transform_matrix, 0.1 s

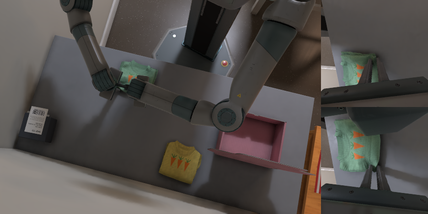R 513 -192 20, -17 -4 -98, 98 13 -17, 15. L 479 -68 23, -17 -6 -98, 90 39 -18, 16. Base. Camera 692 144 1245, -16 -9 -98, -51 86 0
right matrix: -0.132 0.977 -0.169 0.513 0.991 0.127 -0.043 -0.192 -0.021 -0.173 -0.985 0.020; gripper: 0.015
left matrix: -0.395 0.903 -0.170 0.479 0.918 0.391 -0.057 -0.068 0.015 -0.179 -0.984 0.023; gripper: 0.016
base: 0.000 0.000 0.000

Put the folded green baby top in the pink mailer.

right matrix: -0.131 0.977 -0.169 0.511 0.991 0.126 -0.043 -0.194 -0.021 -0.173 -0.985 0.019; gripper: 0.010
left matrix: -0.395 0.903 -0.168 0.475 0.918 0.394 -0.045 -0.067 0.026 -0.172 -0.985 0.018; gripper: 0.010
